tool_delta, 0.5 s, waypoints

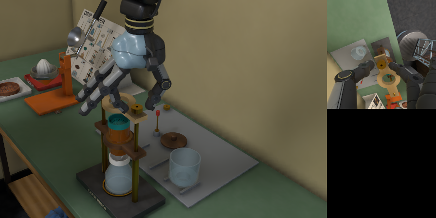R -37 435 753, 0 100 0, -95 0 -30, 38, tips 0 -32 176, 30 125 157, 0 30 178, -30 125 157. Base. Camera 771, 3 51 86, 100 -6 0

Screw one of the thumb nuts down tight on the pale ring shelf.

R499499500500500501485t500508500i500500500m500491500r500500500 B500500500
